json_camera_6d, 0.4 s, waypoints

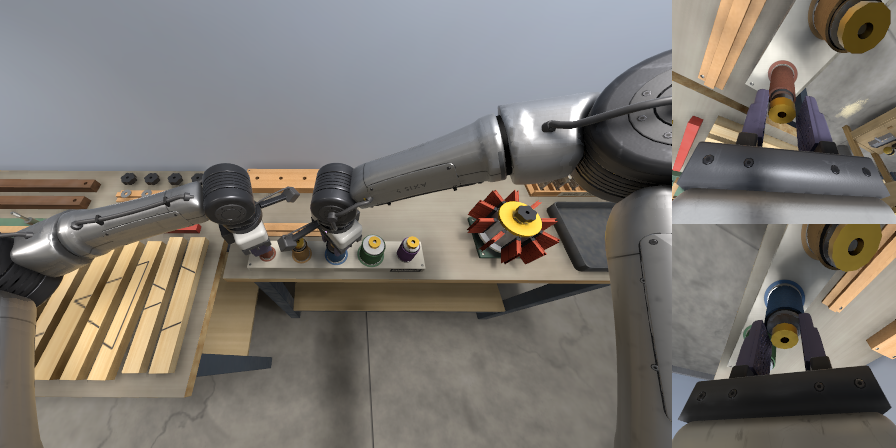R 0 38 536, 0 49 87, -63 -68 38, 33. L -169 38 536, 0 49 87, 43 79 -44, 33. Base. Head 0 61. Camera 1450, 0 -49 -87
{"right": {"position": [0.000, 0.038, 0.536], "rotation": [-0.775, 0.552, -0.307, -0.632, -0.676, 0.379], "gripper": 0.033}, "left": {"position": [-0.169, 0.038, 0.536], "rotation": [0.901, -0.378, 0.214, 0.435, 0.787, -0.439], "gripper": 0.033}, "base": [0.000, 0.000, 0.000], "head": [0.000, 1.061]}

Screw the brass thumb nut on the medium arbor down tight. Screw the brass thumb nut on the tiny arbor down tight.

{"right": {"position": [-0.001, 0.037, 0.536], "rotation": [0.087, 0.869, -0.486, -0.996, 0.076, -0.042], "gripper": 0.033}, "left": {"position": [-0.170, 0.038, 0.536], "rotation": [0.147, -0.862, 0.484, 0.989, 0.129, -0.070], "gripper": 0.033}, "base": [0.000, 0.000, 0.000], "head": [0.000, 1.060]}
